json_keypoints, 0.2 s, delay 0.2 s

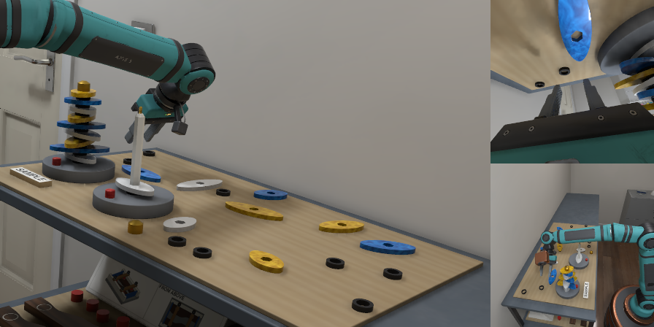R 727 330 85, -17 62 -77, -97 -26 0, 42. Base. Camera 61 -1079 417, 55 80 -23, 84 -54 11
{"arm": {"points": [747.2, 256.2, 177.8, 756.7, 338.1, 85.3, 697.2, 322.0, 85.5]}, "base": [0.0, 0.0, 0.000]}

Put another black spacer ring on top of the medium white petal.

{"arm": {"points": [750.7, 310.5, 162.4, 760.6, 393.0, 70.4, 701.1, 377.0, 70.3]}}
